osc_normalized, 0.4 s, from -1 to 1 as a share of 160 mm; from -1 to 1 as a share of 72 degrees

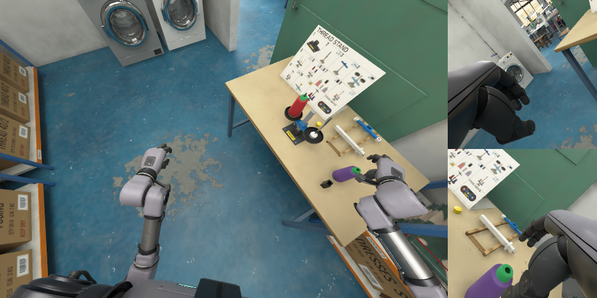R 466 -515 169, 26 -16 -95, 81 -49 31, 77, tips 15 1 124, 25 93 126, 5 93 125, -11 40 66, -27 38 59. L 409 291 120, 43 6 -90, -90 -4 -43, 25, tips 15 -27 124, 22 -67 125, 5 -67 125, -11 -40 66, -27 -38 59. Base. Head 9 67. Camera 218 9 739, 39 6 -92, 16 -99 0

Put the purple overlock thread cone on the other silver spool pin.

[0.016, -0.010, -0.183, 0.000, 0.000, 0.000, -0.62, 0.000, 0.000, 0.000, 0.000, 0.000, 0.000, 0.000, 0.000, 0.000, 0.000, 0.000, 0.000, 0.000, 0.000, 0.000, 0.000, 0.000, 0.000, 0.000, 0.000, 0.000, 0.49, 0.000, 0.000, 0.000, 0.000, 0.000, 0.000, 0.000, 0.000, 0.000, 0.000, 0.000, 0.000, 0.000, 0.000, 0.000, 0.000, 0.000, 0.000, 0.000, 0.000]
